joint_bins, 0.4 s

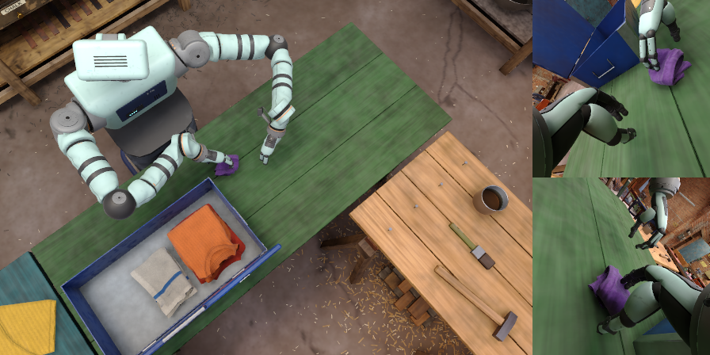R joints 103 29 -92 119 62 -75 105, 400 99 39, 3 3 -100, 72 70 4, 73, tips 13 -3 105, 17 84 105, 4 82 105. L joints 40 71 -21 113 111 -78 2, 492 250 72, 0 0 -100, -51 86 0, 24, tips 13 -21 104, 18 -58 106, 3 -58 105. Torso joints 158. Base. Camera 897 -112 1470, -23 21 -95, 63 78 2

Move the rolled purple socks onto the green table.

116 133 130 144 90 115 148 255 128 127 127 128 127 129 127 129 128 128 128 128 128 128 128 128 76 128 128 128 128 128 128 128 128 128 128 128 128 128
